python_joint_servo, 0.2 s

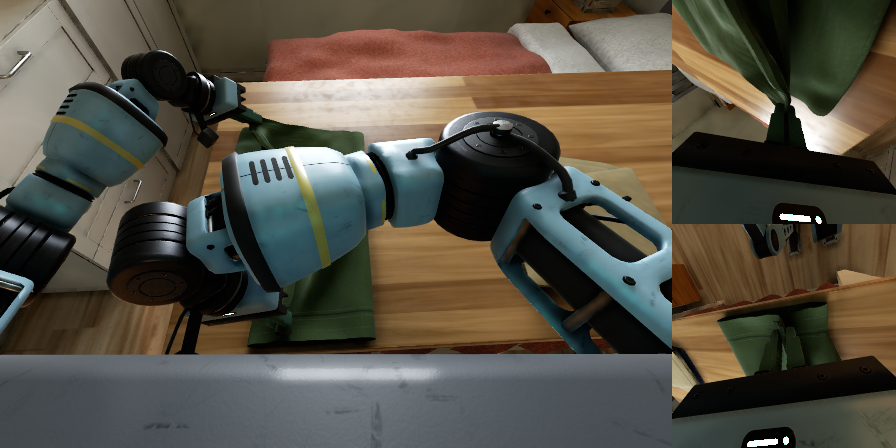R joints 109 -14 -96 94 90 -106 108, 298 82 42, -5 -36 -93, -4 93 -36, 8. L joints 86 26 -45 65 70 -63 15, 723 178 54, 45 -51 -73, 20 86 -47, 3. Torso joints 382. Base. Head 0 58. Camera 192 0 470, 53 0 -85, 0 -100 0
right.servo_j([1.903, -0.242, -1.673, 1.648, 1.568, -1.852, 1.892])
right.gripper.move(0.008)
left.servo_j([1.508, 0.461, -0.777, 1.137, 1.225, -1.093, 0.270])
left.gripper.move(0.003)
torso.move(0.382)
base.move(0.000, 0.000, 0.000)
head.move(-0.001, 1.011)

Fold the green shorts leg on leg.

right.servo_j([1.893, -0.291, -1.702, 1.585, 1.560, -1.863, 1.876])
right.gripper.move(0.005)
left.servo_j([1.483, 0.468, -0.754, 1.090, 1.273, -1.077, 0.177])
left.gripper.move(0.002)
head.move(-0.001, 1.010)
